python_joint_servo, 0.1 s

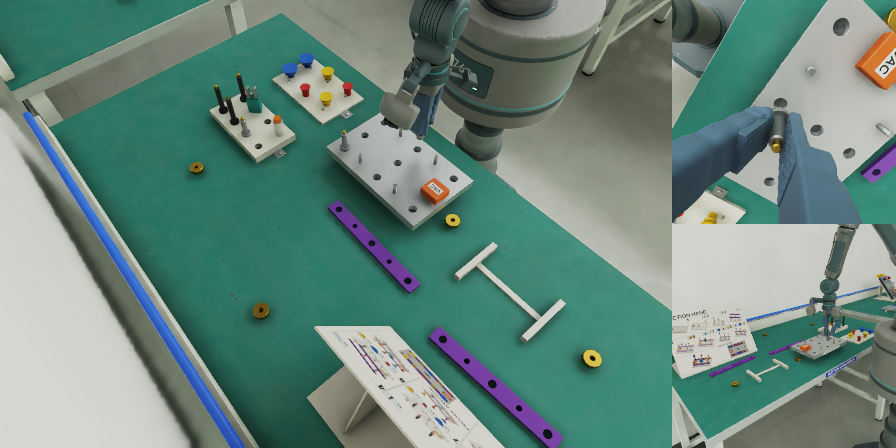R joints -14 30 135 0 15 83, 397 93 941, 1 0 -100, 93 37 0, 10. Torso joints 281. Base. Camera 942 549 1652, -31 -45 -84, -79 61 -3
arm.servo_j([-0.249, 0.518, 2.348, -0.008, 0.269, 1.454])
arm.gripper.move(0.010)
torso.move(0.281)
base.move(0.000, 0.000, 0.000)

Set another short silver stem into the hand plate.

arm.servo_j([-0.247, 0.575, 2.341, -0.009, 0.219, 1.453])
arm.gripper.move(0.000)
